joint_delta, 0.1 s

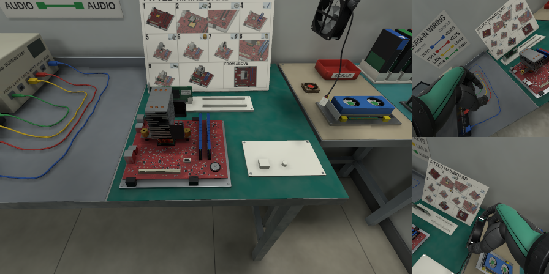R joints 138 46 -111 60 121 -66 11, 675 -283 310, -3 34 -94, 99 11 1, 52, tips 15 0 125, 15 88 126, 6 45 62, -10 43 56, -22 42 51. L joints 126 91 -76 122 94 -81 30, 453 324 276, 8 -9 -99, -99 10 -9, 10, tips 15 -29 124, 15 -64 125, 6 -44 75, -10 -40 66, -21 -39 60. Torso joints 160. Base. Camera 191 -2 401, 70 -2 -72, -2 -100 1

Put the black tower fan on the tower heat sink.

R566568513605475454557485t502537497i503465494m500499501r500499501l500500500 L500500500500500500500501t500501500i499500500m500500500r500500500l500500500 B500500500
